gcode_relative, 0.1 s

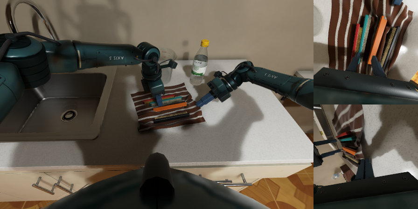R 532 -181 936, -21 73 -65, 19 -62 -76, 2. L 534 -7 960, 1 -17 -98, -97 -25 4, 35. Base. Head 0 48. Camera 108 0 1403, 67 0 -74, 0 -100 0

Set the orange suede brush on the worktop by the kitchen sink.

T1 G91 G1 X0.0 Y0.0 Z0.0 A0.0 B0.0 C0.0 S2.8
T2 G91 G1 X-4.8 Y-3.4 Z0.8 A-0.1 B0.6 C0.3 S30.8
